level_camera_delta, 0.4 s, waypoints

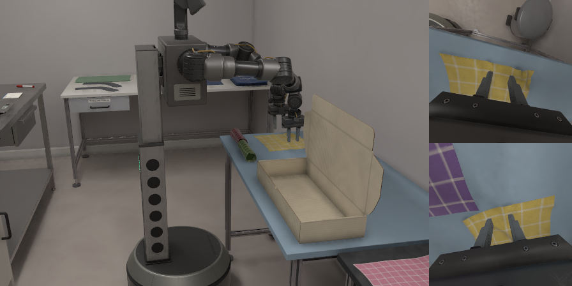R 397 723 2063, 3 100 7, -98 4 -19, 34. L 356 723 2279, 5 100 -5, 98 -4 19, 34. Base. Camera 776, 0 34 94, 100 1 0

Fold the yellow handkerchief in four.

R495538499499496504500 L487538494498495504500 B500500500
